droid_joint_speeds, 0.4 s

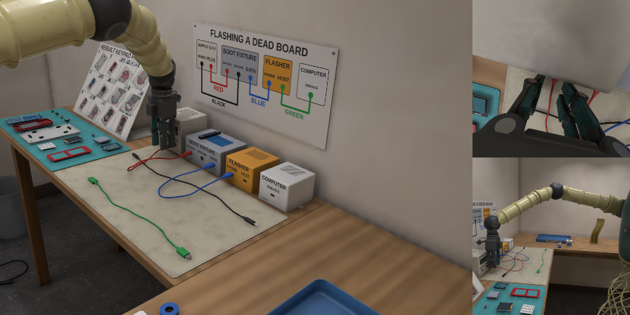R joints 104 8 43 60 129 62 46, 951 -42 855, 0 1 -100, -18 -98 -1, 34. Torso joints 644. Camera 73 -952 1371, 74 53 -41, 59 -80 4

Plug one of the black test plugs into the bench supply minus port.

[0.09, 0.08, 0.12, 0.27, -0.16, 0.02, -0.99, 0.70, -0.004]
